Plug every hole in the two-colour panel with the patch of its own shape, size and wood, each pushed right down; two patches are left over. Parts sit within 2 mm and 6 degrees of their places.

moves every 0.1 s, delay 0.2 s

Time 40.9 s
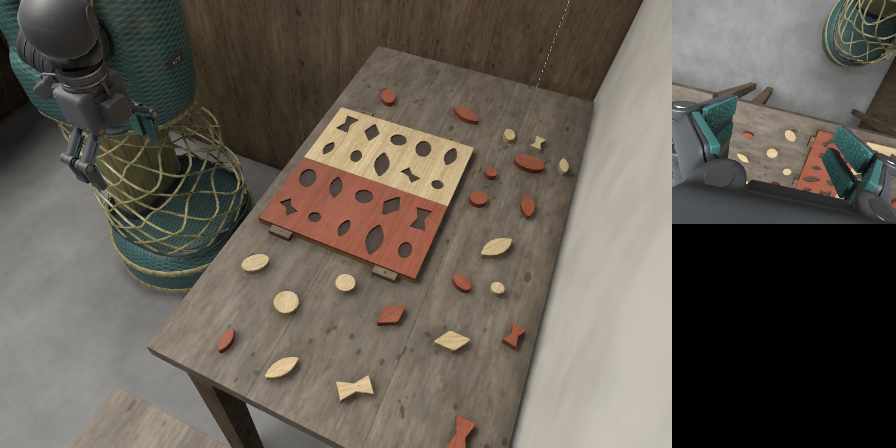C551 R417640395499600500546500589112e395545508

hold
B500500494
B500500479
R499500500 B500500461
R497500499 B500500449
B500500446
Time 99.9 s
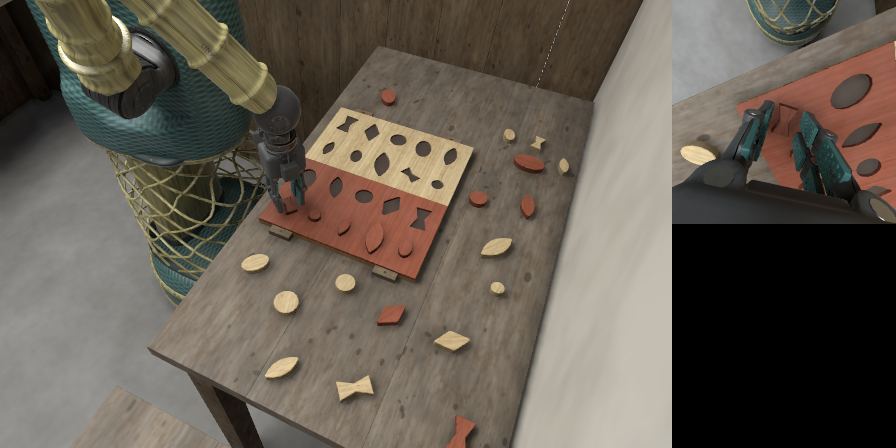C551 R476701430501600500590499544036e403547421

hold
hold
R500504501
R500507501
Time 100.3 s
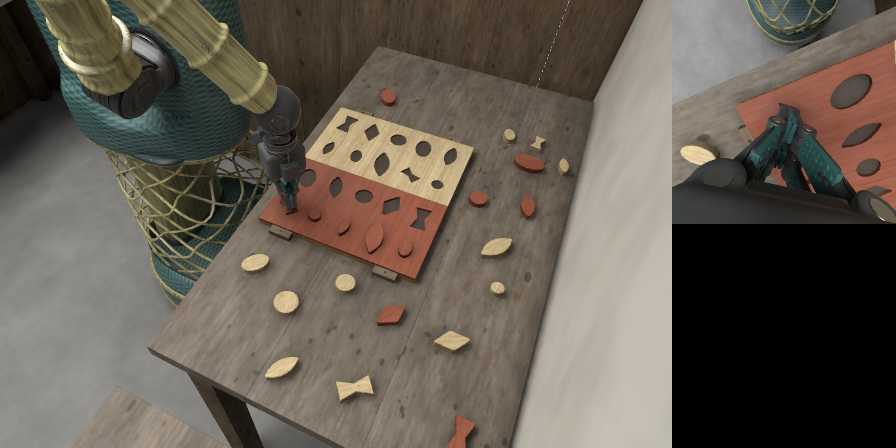C551 R476701430500600500590499544000e403547421

R501508500
R501507500
hold
hold
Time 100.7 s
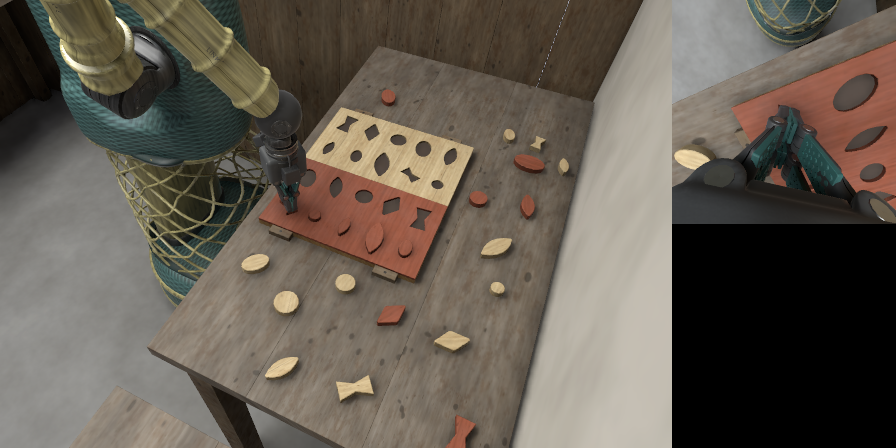C551 R476703430500600500590500544000e406548421

R500498500
R501492498500500500540
R506489490500502500540
R512490480500505500540
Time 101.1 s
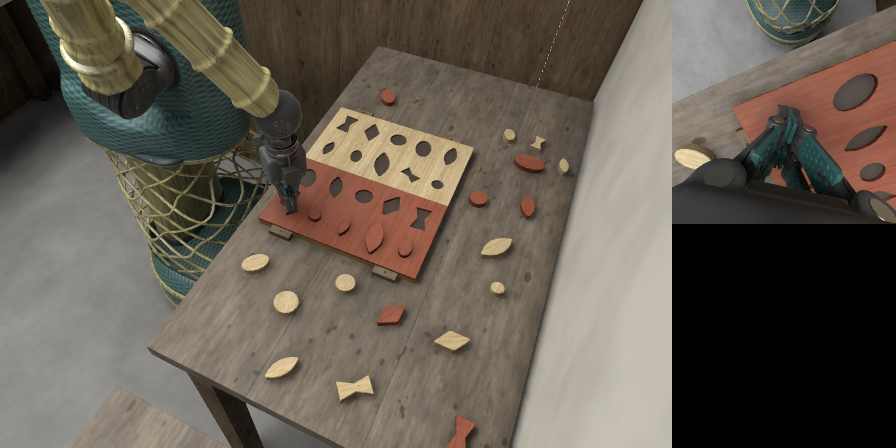C551 R476702430500600500590500544000e406547421

R519493469500507501532e500508485
R525493462500508500500e504511482
R527494457500509500500e508511483
R528495456500509500500e512511484
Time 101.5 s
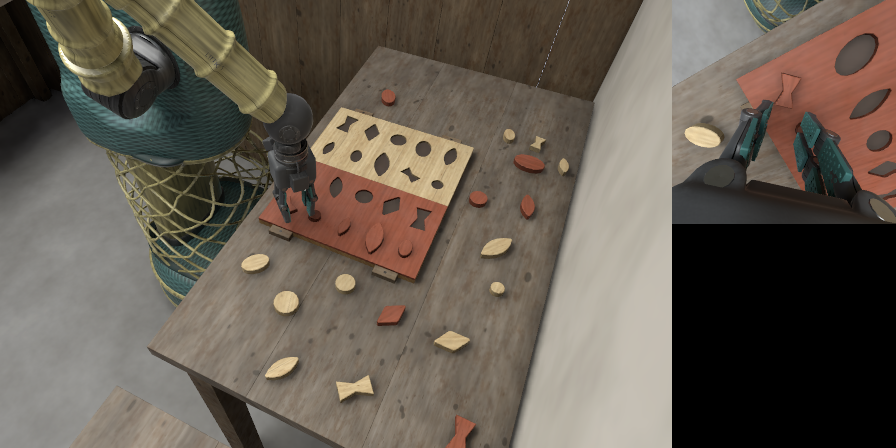C551 R483698419500600500593500537043e404549418

R529496455499509500500e514512484
R529497454499509500500
R529497455499509499500
R529498455499510499500e518514486
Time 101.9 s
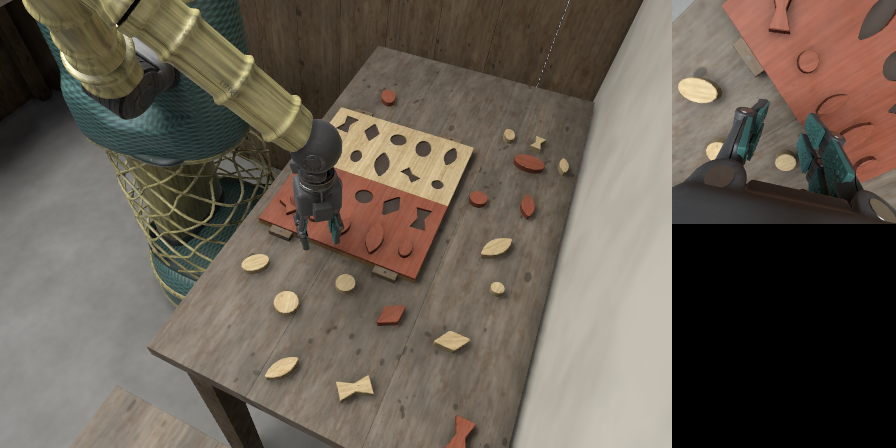C551 R496696399500600501597500523048e408555409

R528499455499510500500e519516485
R529499453499509500500e521517486
R529499454499509500500e522518487
R529500455499509499500
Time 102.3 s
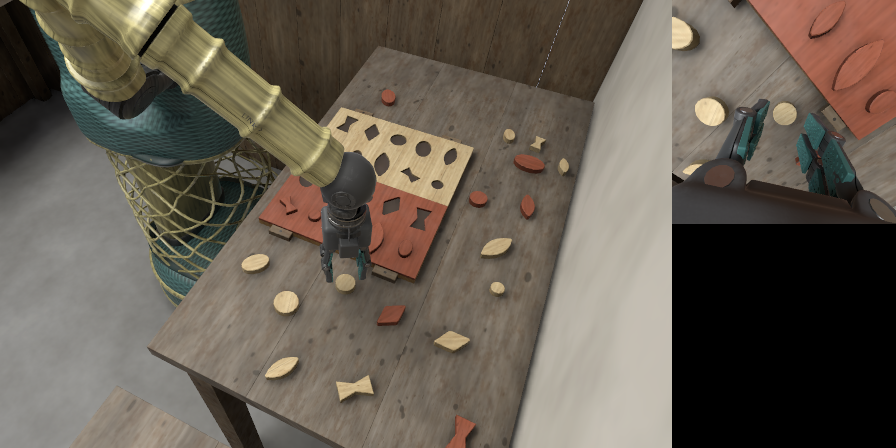C551 R508696379500600501600500509048e416562402

R529501455499509499500
R529501455499509500500
R529501455499509500500e526525487
R529502455499509499500e525527485
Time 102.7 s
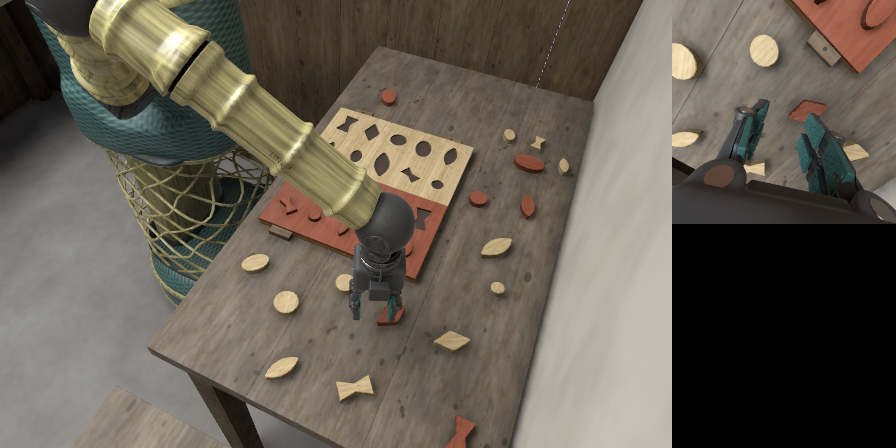C551 R521696359500600500600500495048e426570396

R529503454499509499500e527529487
R529503455499509499500e529531489
R530504456499509500500e531535490
R529505456499509500500
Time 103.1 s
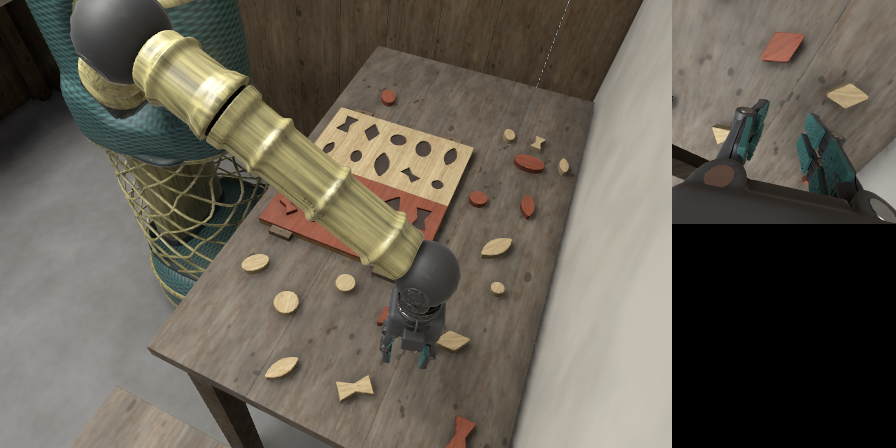C551 R534697338499600500598501481048e438583390

R527506458499509499500
R525507462499509499500
R521507470499509499500
R517507477499508499500
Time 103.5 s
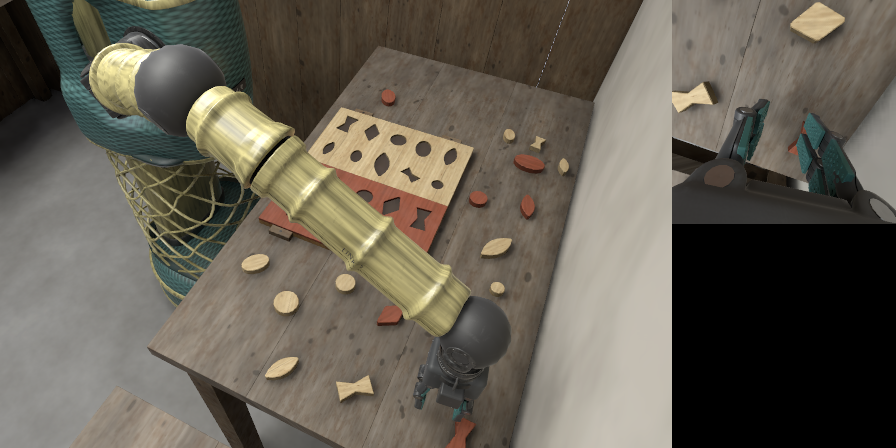C551 R546699319499600501595501467048e452600386

R511505485499506500500
R506504492499504500500
hold
hold
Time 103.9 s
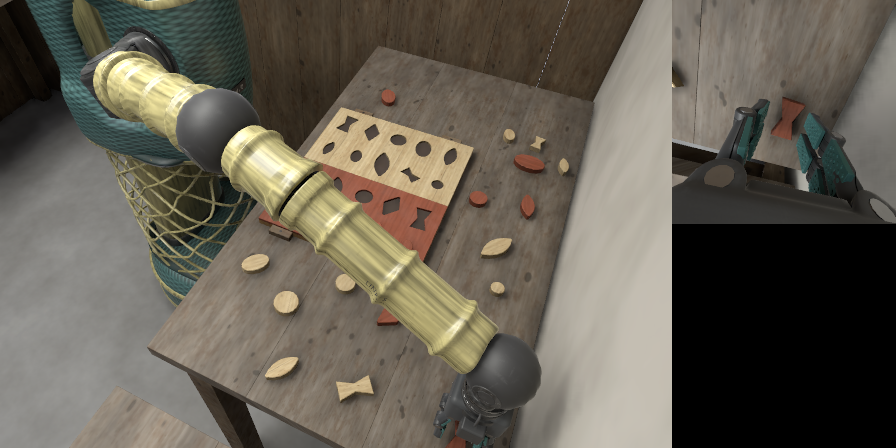C551 R552702310499600501590501457048e462615384

hold
hold
hold
R500503500
R500508501
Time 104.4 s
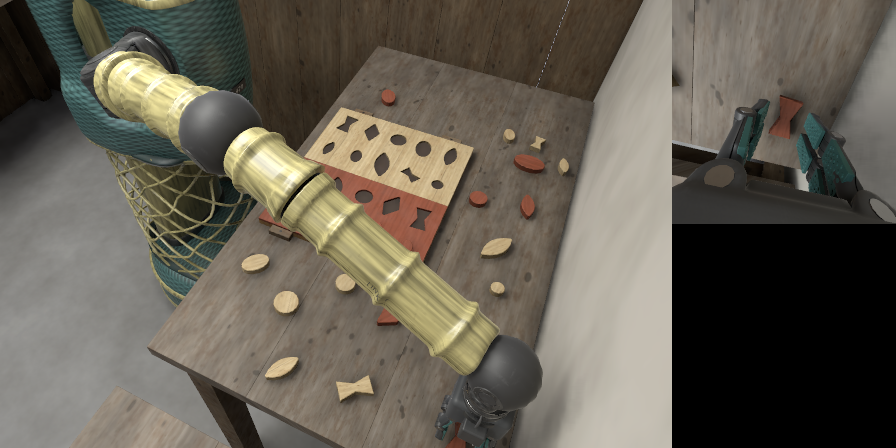C551 R553703309500600500590500456048e463616384

R501510501
R501509501
R500506501
R500504501
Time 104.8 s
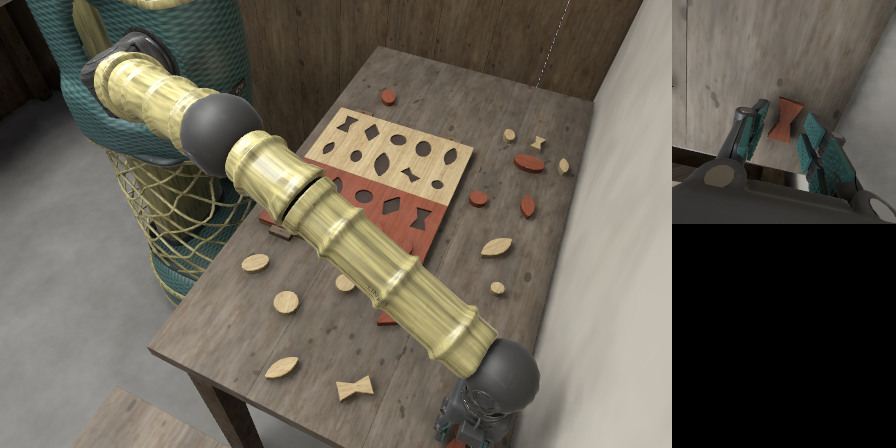C551 R553706309500600500590500456048e463618384

hold
hold
R500499500500500499460
R499499501500500499460
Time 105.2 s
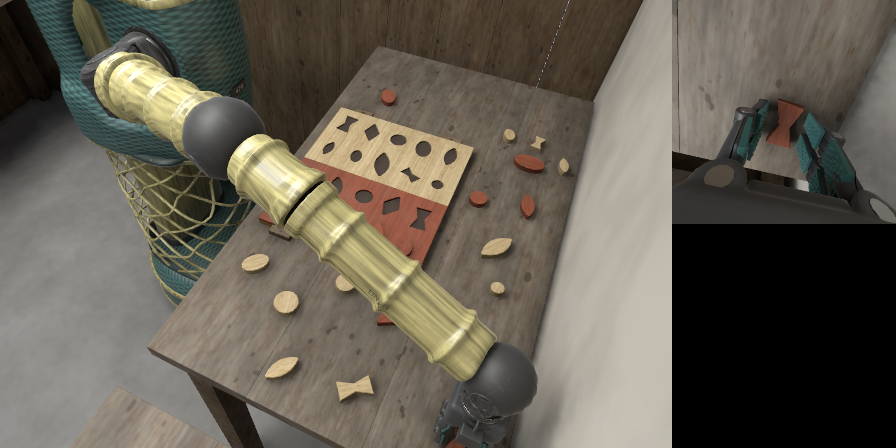C551 R553708309500600500590500457048e463618384

R499499501500500500460
R500499501500500500469
hold
R500500500
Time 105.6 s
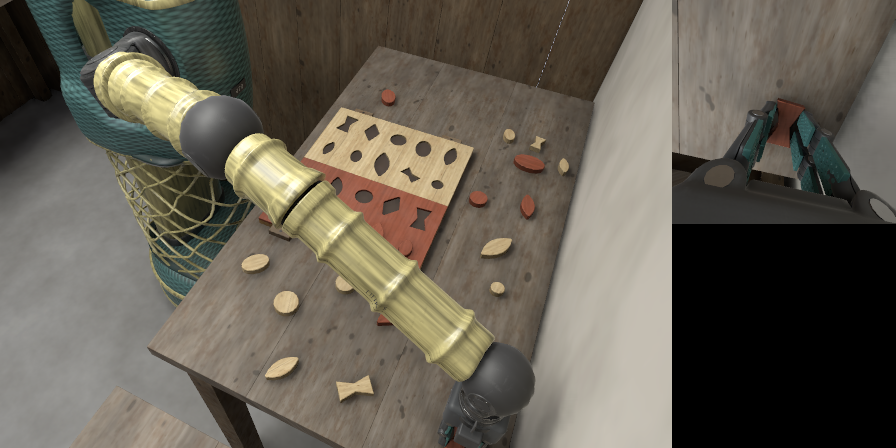C551 R553708309500600500590500456031e463618384

R500501500
hold
hold
R500493501
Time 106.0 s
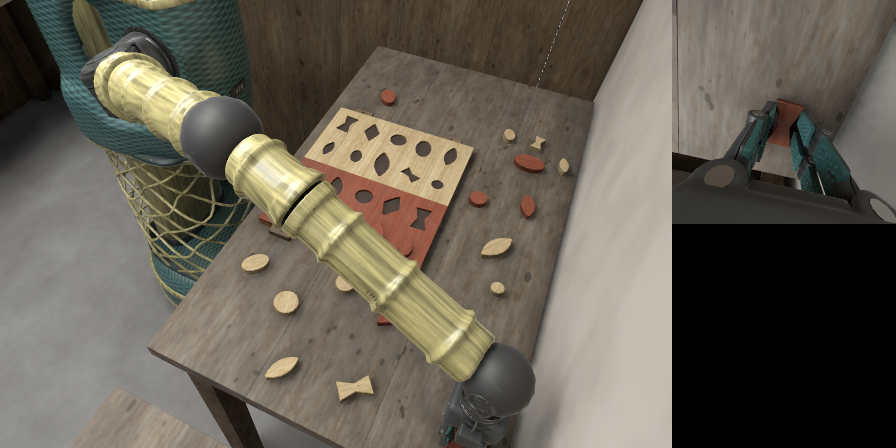C551 R553708309500600500590500456030e463618384

R500485502
R499482511
R499484522e491476505
R499486533500499501500
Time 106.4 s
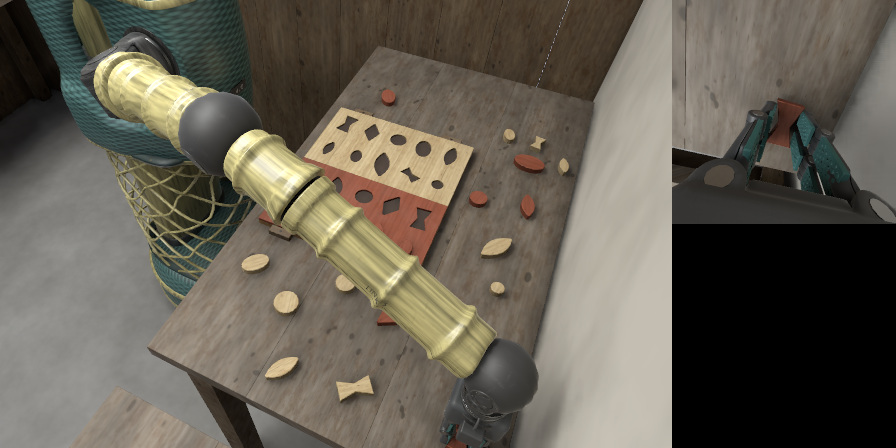C551 R553704310501600500590499456030e462616384

R498487541
R498488547500499500500
R498490550
R498492550500499500500e491468518
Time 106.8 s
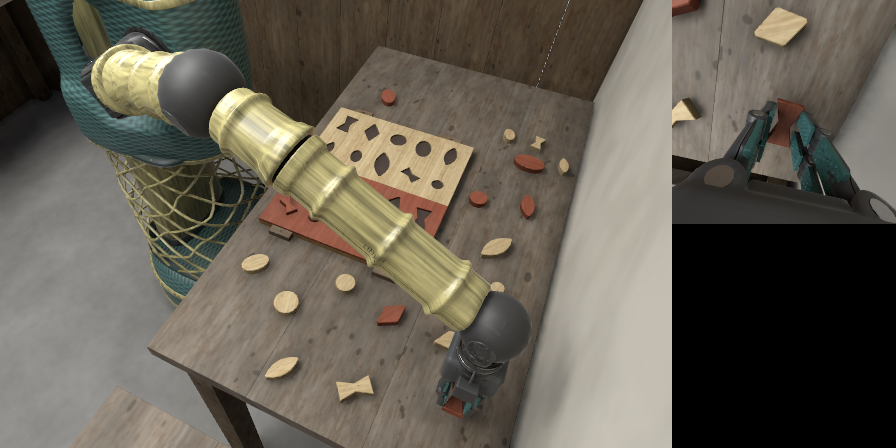C551 R552699325500600500590500457030e458603388

R498494550e492472517
R498495550501499501500
R498496551501498501500
R499497550
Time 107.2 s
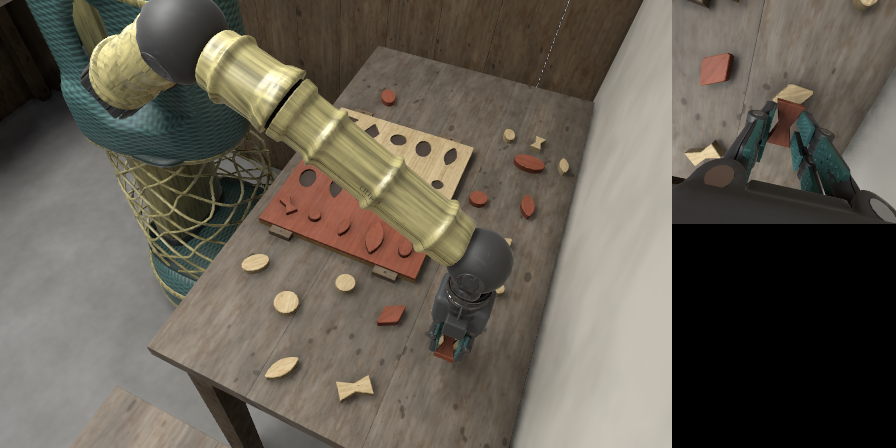C551 R551696347501600499591499459030e454587397

R498498551501499500500
R498499550501499500500e497481519
R498500550e498483519
R498501550501499500500e500484521
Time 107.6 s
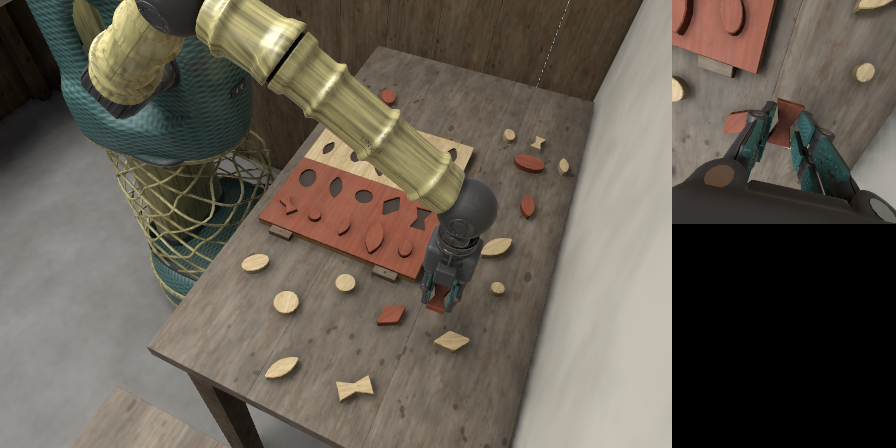C551 R550695370500600499592499461030e453577407

R498501550e501485522
R499502551500499500500e502486524
R498504549500498500500
R498505546
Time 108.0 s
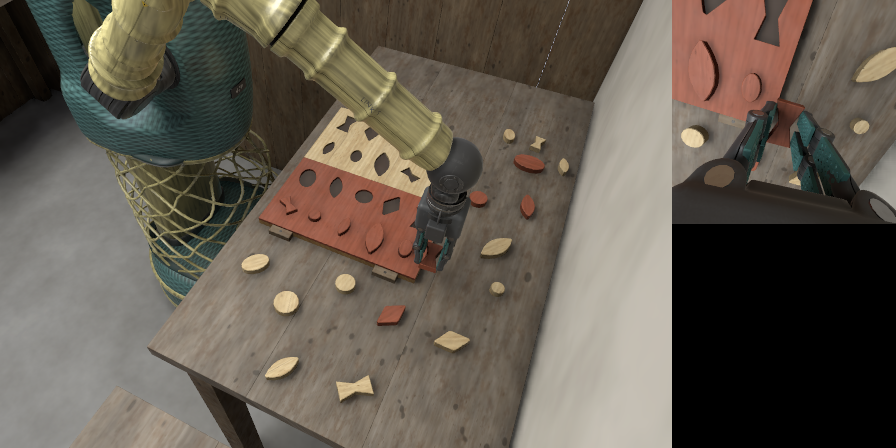C551 R549695392501600500592499462030e453569417

R499505542501499500500
R499506535
R499506527
R499505517501499500500e502499504
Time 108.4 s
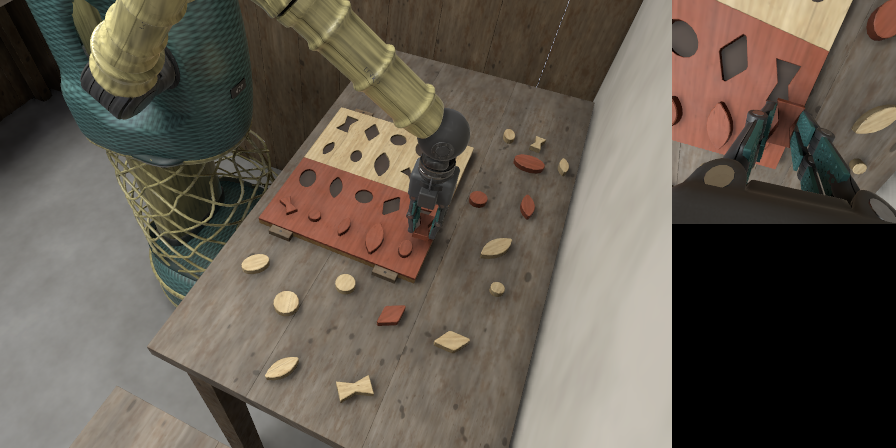C551 R548698412501600500593499464030e455564428

R500503510e501501500
R500502504e501501499
hold
hold
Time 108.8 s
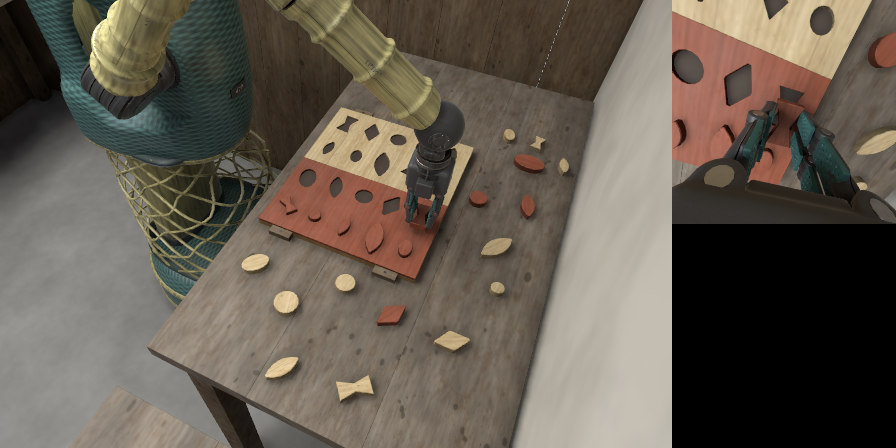C551 R547700418501600501593499465030e456564432

R499500500
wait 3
R501502503
R502504506
R503505506
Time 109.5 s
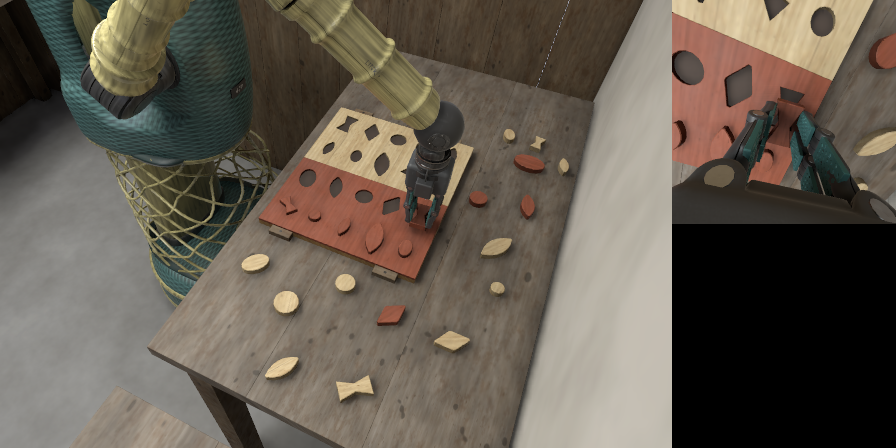C551 R547700419501600501593499464030e456564431

R502506505
R501507502
R500507501
R500506500500498500500
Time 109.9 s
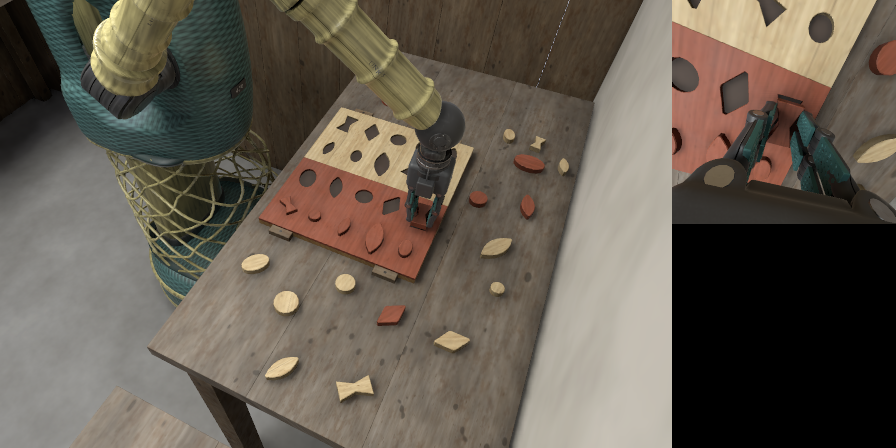C551 R548702421501600500593499464030e458564433

R499507499500497500500
R500508499500501500500
R500508500500505500500
R499507500500503499500
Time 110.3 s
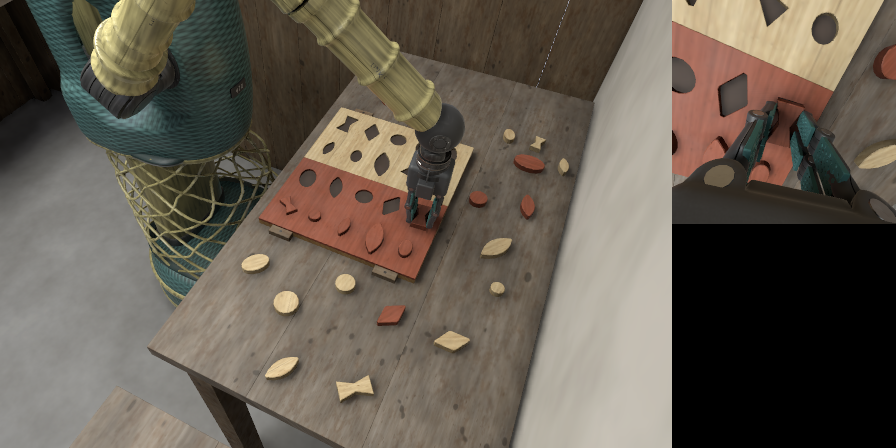C551 R548704421500600500594500466030e459565433

R500501499500499499513
hold
hold
hold
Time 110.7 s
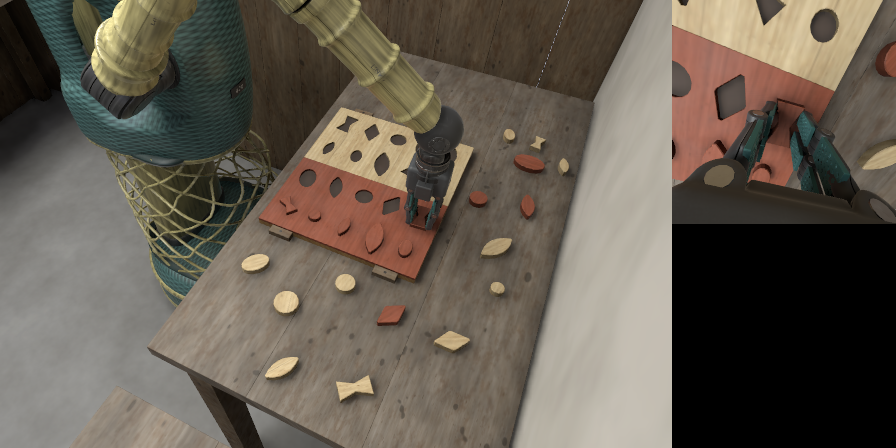C551 R548705421501600500593499464031e460565434

R499499500500500500500
R499492500e495498497
R500485501
R500488501500499500500
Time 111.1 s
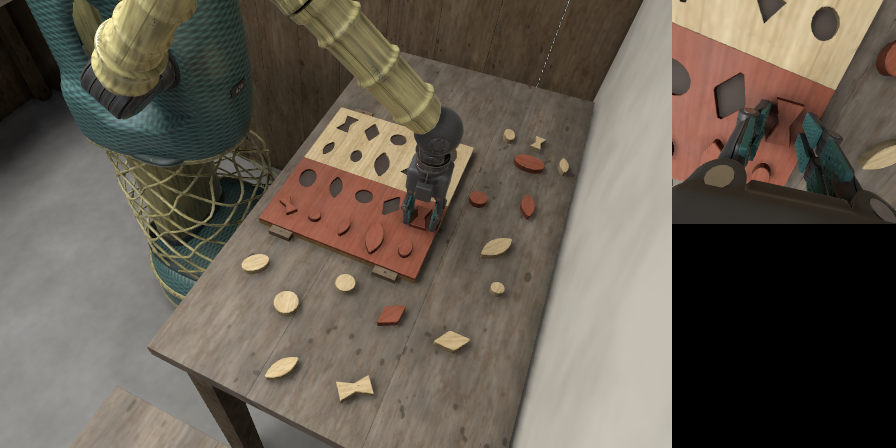C551 R548705421501600500593499464044e460565433

R501496502
hold
hold
R499499500500500500460
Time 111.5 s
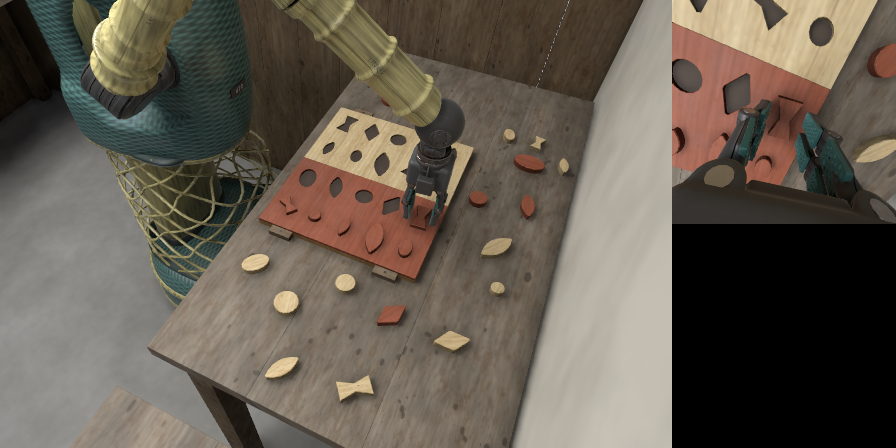C551 R548701421501600500594499465044e458564433

R500499500500500500460
R500500500500500500460
R500500501
hold
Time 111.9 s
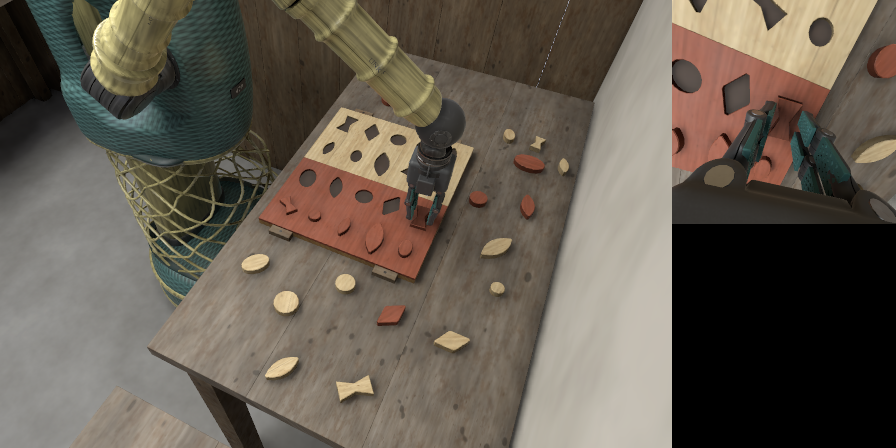C551 R548701421501600500594500465020e458564433

hold
R500501500
R500504500
R500507500
R500508500
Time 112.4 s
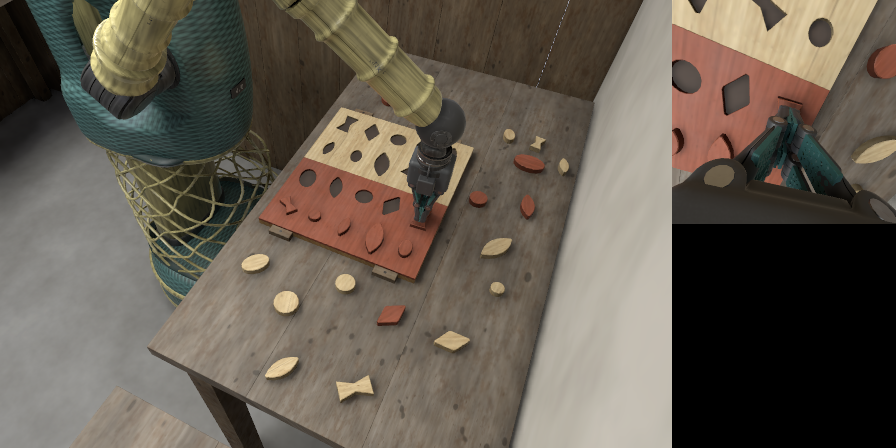C551 R548701421501600500594499465000e458564433

R500507500
hold
hold
R500498500
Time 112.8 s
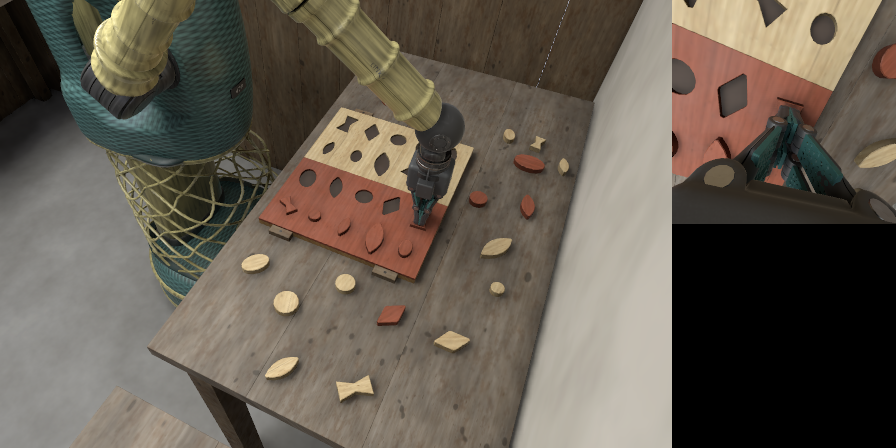C551 R548703421501600500594499465000e459565433

R499493499500501500540
R496488492500503500540
R493486483500506500540e489495493
R490488471500510500528e487496489
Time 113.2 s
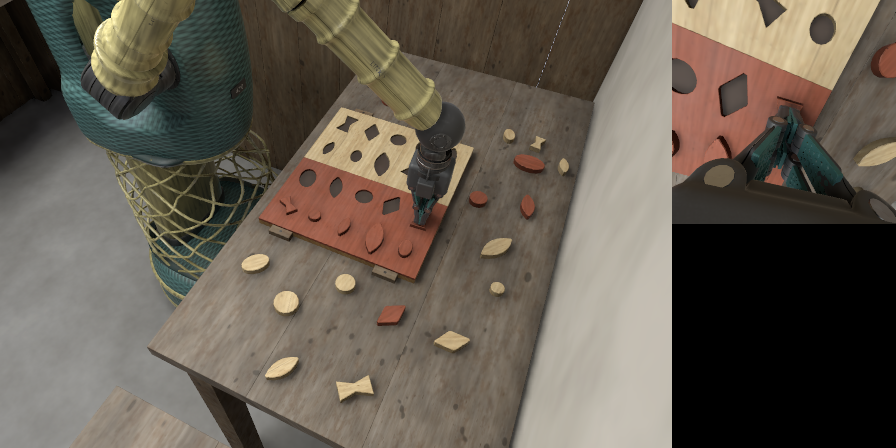C551 R548702421501600500594500465003e458564434

R487492463500512500500e488498488
R486494459500512500500e488499486
R485495457500512500500e489500485
R484497456500512500500e491502486
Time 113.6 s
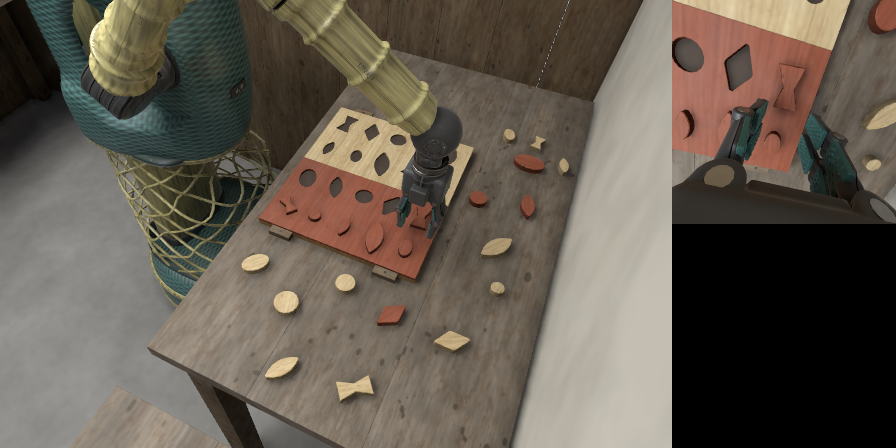C551 R544697409501600500588499452052e453563429

R484500455500512500500e492503485
R485502456499512500500e494505485
R485504457499512500500e495506485
R486506460499512501500e497508485
